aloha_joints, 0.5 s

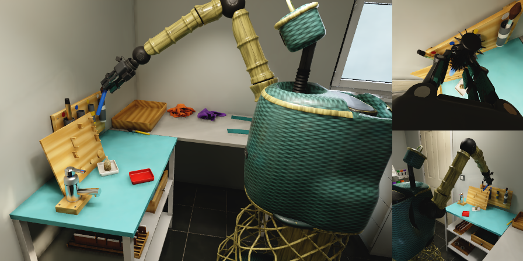R joints 156 15 3 103 -19 -8 51, 880 -292 408, 72 9 -69, -45 -70 -56, 36. Torso joints 623. Base. Camera 380 900 731, 3 -91 -40, -100 -7 7
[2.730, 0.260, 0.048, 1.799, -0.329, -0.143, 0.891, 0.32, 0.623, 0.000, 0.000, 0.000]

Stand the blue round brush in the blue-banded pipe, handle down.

[2.584, 0.512, 0.370, 1.587, -0.716, -0.393, 0.296, 0.24, 0.622, 0.000, 0.000, 0.000]
